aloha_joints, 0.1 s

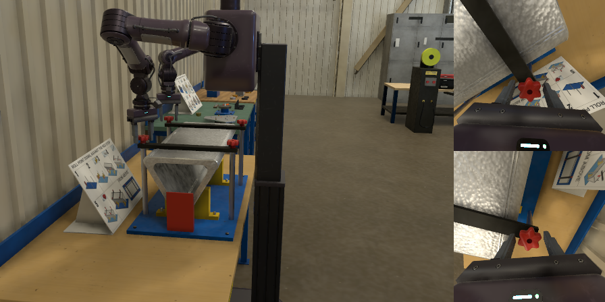R joints 95 79 -115 110 -71 -6 10, 383 -385 316, 0 0 -100, 94 35 0, 59. L joints 97 12 -118 106 -63 1 -35, 383 16 313, -1 0 -100, 59 81 0, 59. Torso joints 933. Base. Camera -123 1587 715, 11 -96 -27, -99 -12 2
[1.702, 0.214, -2.055, 1.841, -1.101, 0.009, -0.608, 0.53, 1.661, 1.380, -2.006, 1.927, -1.238, -0.101, 0.168, 0.53, 0.933, 0.000, 0.000, 0.000]

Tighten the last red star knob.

[1.649, 0.240, -1.995, 1.831, -1.160, -0.025, -0.245, 0.53, 1.652, 1.381, -1.996, 1.930, -1.240, -0.106, -0.327, 0.53, 0.933, 0.000, 0.000, 0.000]
